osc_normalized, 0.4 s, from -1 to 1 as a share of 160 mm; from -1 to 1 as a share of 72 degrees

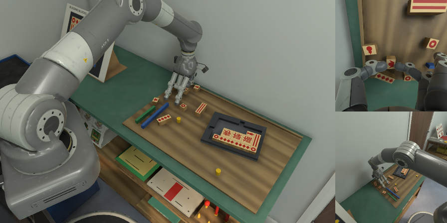R 671 324 40, -4 -2 -100, -91 -42 5, 16, tips 0 -21 158, 30 113 166, 0 18 160, -30 112 167. Camera 124 -485 805, 36 64 -68, 87 -49 0

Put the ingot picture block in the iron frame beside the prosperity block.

[0.011, -0.070, 0.195, 0.005, 0.004, 0.084, 0.98, 0.000, 0.007, -0.002, 0.000, -0.012, 0.006, 0.000, 0.000, 0.000, 0.000, -0.010, 0.006]
